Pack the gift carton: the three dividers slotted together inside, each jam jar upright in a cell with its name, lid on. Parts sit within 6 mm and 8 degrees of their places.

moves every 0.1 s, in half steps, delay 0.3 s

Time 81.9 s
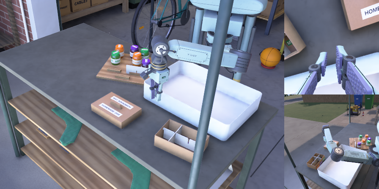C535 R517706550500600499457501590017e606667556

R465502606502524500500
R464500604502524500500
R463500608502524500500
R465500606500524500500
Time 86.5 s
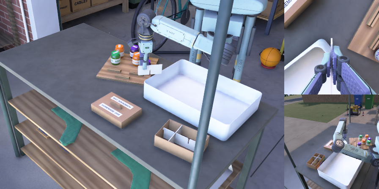C535 R509698587499600500479499598002e594661559

R540500398498480500500
R540502398500480500500
R540502398500480498500
R540500398498480498500
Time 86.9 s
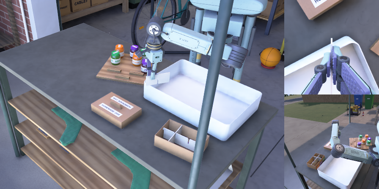C535 R519698561499600500462500592002e606663558

R540498398498480500500e520510497
R540500400498480500500e516512495
R540500396498478500500
R540500396498478500500
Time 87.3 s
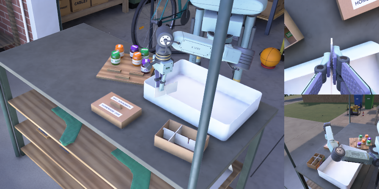C535 R527698539500600501448499586002e611665557

R542500398498480500500
R540500400498480500500
R540502398498478498500
R538506398498478498500
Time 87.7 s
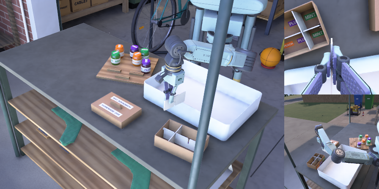C535 R536698517499600501435499576002e612667556

R536524404498478500500
R530542417496476500500
R518552445496478500500
R507550474498486500500
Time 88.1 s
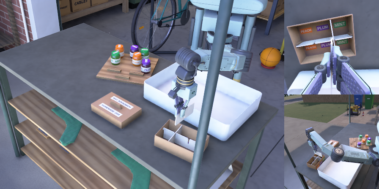C535 R544699497500600501425499566002e605668555

R502532490498492500500
R498510498
R498502502500500500500
R498500502
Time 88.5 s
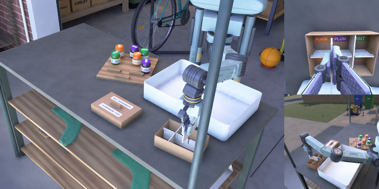C535 R548709487500600500417500555002e604673554

hold
R498508500
R500516500
R500522500
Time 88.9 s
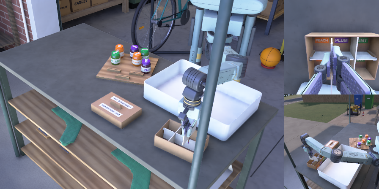C535 R548710487500600500416500555002e604673554

R500524500
R500538502
R498550500
R500548498
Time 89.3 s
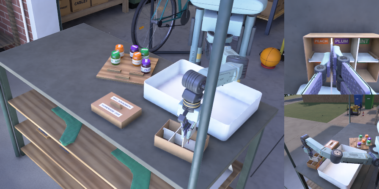C535 R548714487500600500416500555002e606675553

R500536500
R500532500
R500526500
R500516500
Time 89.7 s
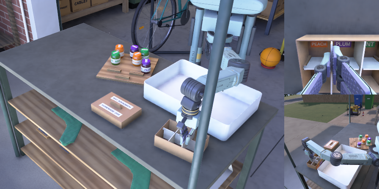C535 R548723487500600500416500555002e608679552

hold
hold
R500506500500500500511
R500502500
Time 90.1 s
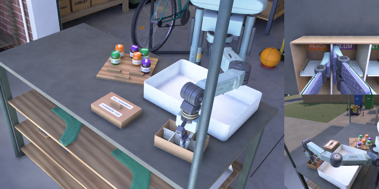C535 R548725487500600500416500555002e609681552

R500498498
hold
hold
hold
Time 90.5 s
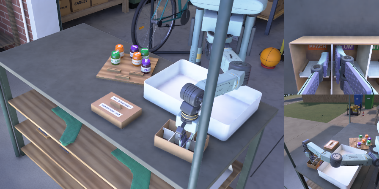C535 R548726487500600500416500555017e609681552

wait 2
R500472502
R498444506500502500500
R489426526500508500500
R478430551500510500540
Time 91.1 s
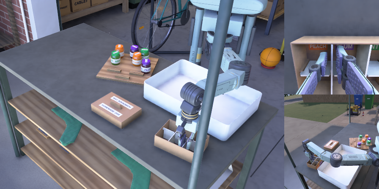C535 R548724487500600500416500555017e609680552

R469444575500510500500
R466466590502510500500
R464484596502510500500
R460492600502510500500
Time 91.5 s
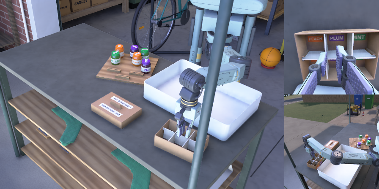C535 R544709498500600499420500560022e610672554

R460498600502510500500
R458500602502510500500e502502500
R460500598502508500500
R460502602502508500500
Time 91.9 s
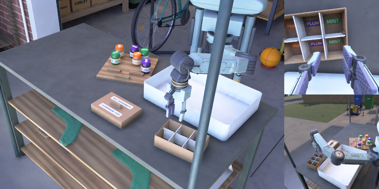C535 R535706519500600499425500566056e615669556

R462500600502508500500
R460500600502510500500
R458500600502510500500
R458502600502508500500
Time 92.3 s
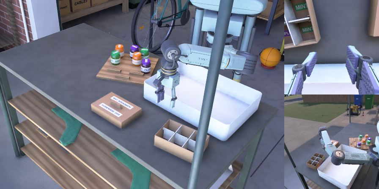C535 R527706541500600499429501571057e613669556

R458500600502508500500
R460500598502508500500
R460500598502510500500
R460500598500510500500
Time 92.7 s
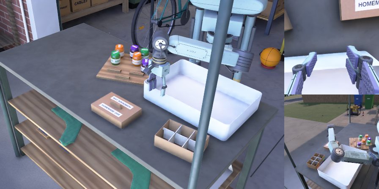C535 R519707560500600499434501575057e606666556

R460500600500508502500
R460500600502508502500e438492513
R462500598502508500500e435494515
R460500600502510500500
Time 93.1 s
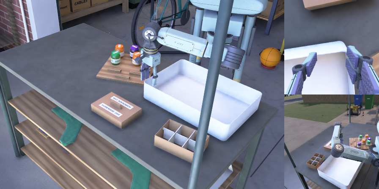C535 R511707582500600499439501579057e594662559

R460500600500510500500
R460500598500508500500e421506525
R460500598502508502500e415522526
R460500598502510502500e417514534
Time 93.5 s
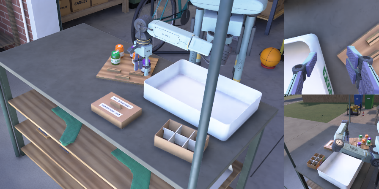C535 R502707604500600500445500583057e579660564

R460500600500510500500
R460500600500508500500
R460500602502508502500
R460500598502510502500
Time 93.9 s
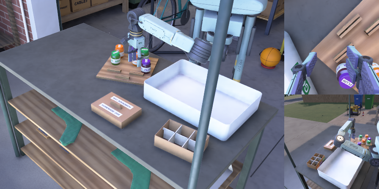C535 R492707628500600499451501587057e561662572

R460500598500510500500
R460500598500508500500
R460500602500508502500
R460500600500510502500
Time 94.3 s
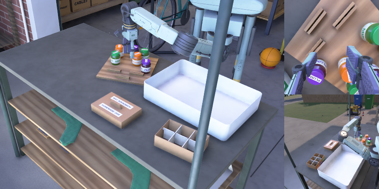C535 R485707647500600500456500590057e545660586

R460504598502510502500
R462508592502508502500
R471514573500508502500
R480520549500506502500
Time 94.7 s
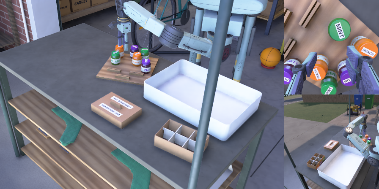C535 R476707669501600499463501593057e532660604

R489514523
R496506504
hold
hold
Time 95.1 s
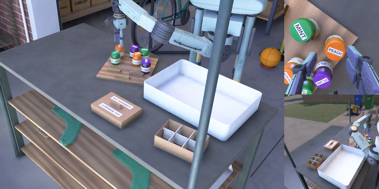C535 R471710684500600499467501595057e527662615

R500500500
hold
R500506500
R500520502
R500530502
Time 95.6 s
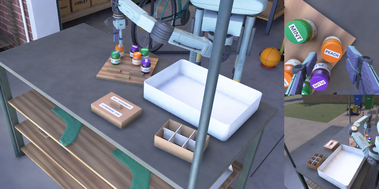C535 R471710684500600500467500594057e527662614

R500530500
R500520498500500500480
R500512500
R500506500
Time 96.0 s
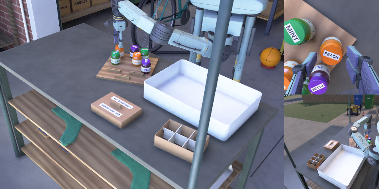C535 R471715684500600500467500594057e526665613

hold
hold
hold
hold
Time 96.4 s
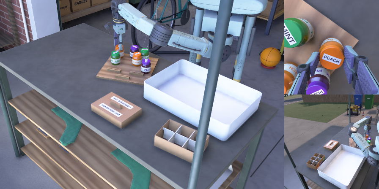C535 R471717684500600500467500594045e526665613

R500474498
R502444494500502500500
R509416482
R517408465500502500500
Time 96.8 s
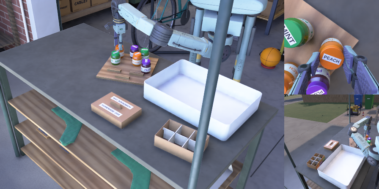C535 R471715684500600500467500594044e526665613

R525418441
R533436421500502498500e540478442
R538460408
R540480404500502498500
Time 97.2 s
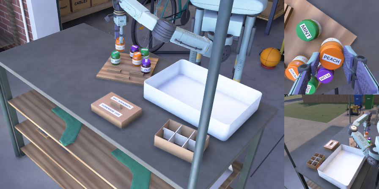C535 R473699678499600500469500595044e532656609

R542492398
R544498400
R542500398500502498500
R542500400
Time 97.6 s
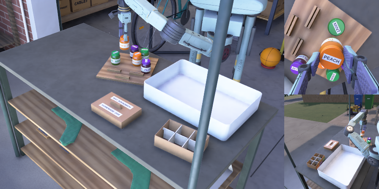C535 R481691658500600500470499595044e543655592

R544502398498502500500
R542502400e563520439
R542500400500502498500
R542500400
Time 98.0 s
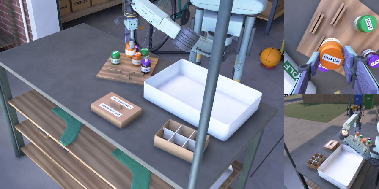C535 R491691636500600501471499596044e558656577

R544500398
R542500400500502500500
R542500398
R542500400e577498479
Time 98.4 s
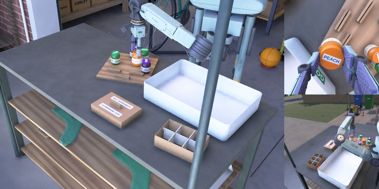C535 R500691614500600501472499596044e573661565

R542498402498502498500e575492485
R542498400e567506485
R540500400e566500491
R542500400500502500500e568490497
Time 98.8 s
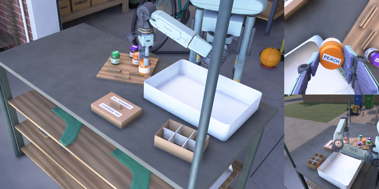C535 R510691589500600501474500597044e589663559

R544498400
R542498398
R540500400498502500500e542498502
R542500402e542486508
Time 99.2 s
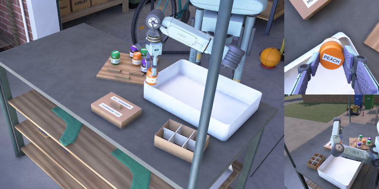C535 R520691567500600501475499597044e603663557

R544498400e534492505
R542500400
R542502398500502500500
R542500400
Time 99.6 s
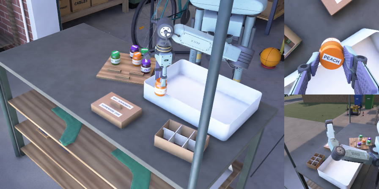C535 R529691545500600500476500597044e612663558

R542498402498502498500
R540498402
R540500400498502500500
R542500398
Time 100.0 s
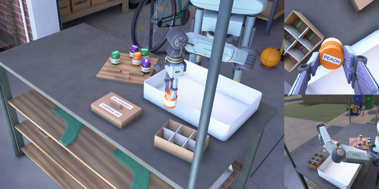C535 R538691523500600501477499597044e614665557

R542502398
R538506400498502500500
R536522406
R532540417496502498500
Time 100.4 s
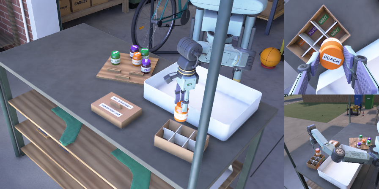C535 R547692501500600501478499598044e608665557

R520552445
R505550476498502500500
R500530492
hold
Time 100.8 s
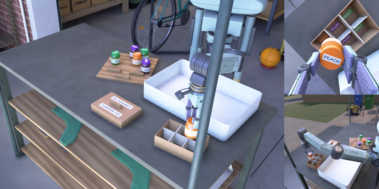C535 R554698484500600501480499598044e599669556

hold
hold
R498510500
R498520500
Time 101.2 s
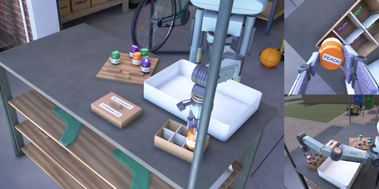C535 R554703483500600500480500598044e601671555

R500532500
R500542500
R500550500
R500550500
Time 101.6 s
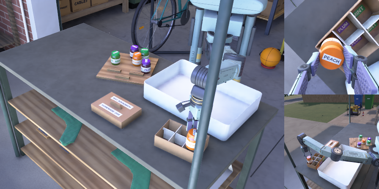C535 R554706483500600500480500598044e603673554

R500538500
R500524502500500500510
R500510502500500500508
R500502500
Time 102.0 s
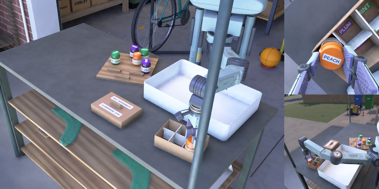C535 R554717482500600500480500598044e607678553

hold
hold
hold
R500472500
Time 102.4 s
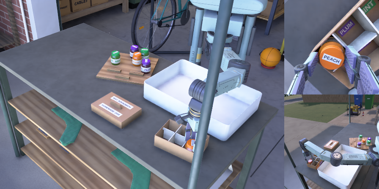C535 R554719483500600500480500598052e607679552

R500448504
R491442530
R483452559500500500505
R478472583
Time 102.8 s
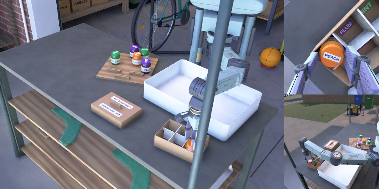C535 R554714483500600500480500598052e606676553

R474488599e559480511
R471498605e551478514
R471500605
R471500605
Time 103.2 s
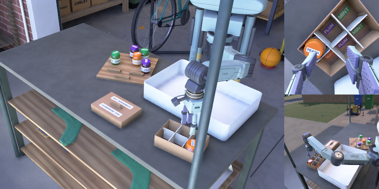C535 R549707499500600499480501598057e616672555

R472500603
R471500605
R470502603
R470502603
